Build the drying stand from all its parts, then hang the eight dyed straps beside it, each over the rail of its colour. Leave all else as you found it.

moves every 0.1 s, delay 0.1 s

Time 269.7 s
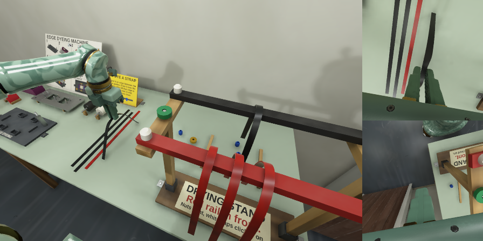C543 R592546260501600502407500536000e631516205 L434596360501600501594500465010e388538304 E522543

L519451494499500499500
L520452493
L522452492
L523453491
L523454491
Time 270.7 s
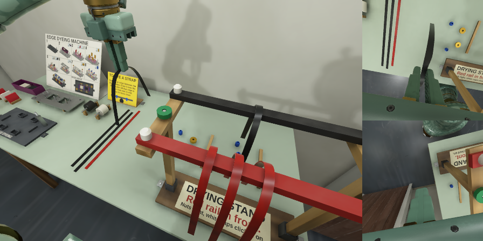C543 R592546260501600502407500536000e631516205 L459544351502600500593498464010e404514311 E522543

L527457485
L528458484501499499500
L529460483
L530461482501500499500e525468490
L531462481501500498500e526468488
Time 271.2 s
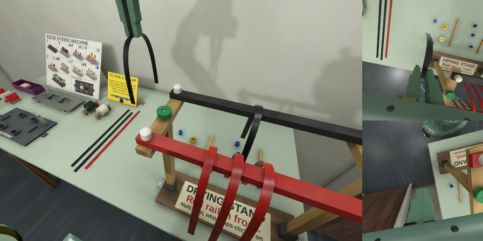C543 R592546260501600502407500536000e631516205 L474523344503600501594497465010e416501311 E522543

L533465479e529474490
L536470477501499499500e532477490
L540476477501499499500e533480489
L542482476
L544491475500500499500
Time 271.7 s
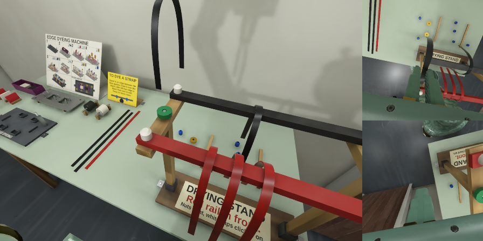C543 R592546261501600502407500536000e631516205 L496505332505600503594496466010e437485304 E522543

L545501475
L543511477499500500500
L540520478
L534531480499500501500
L526539483499501502500
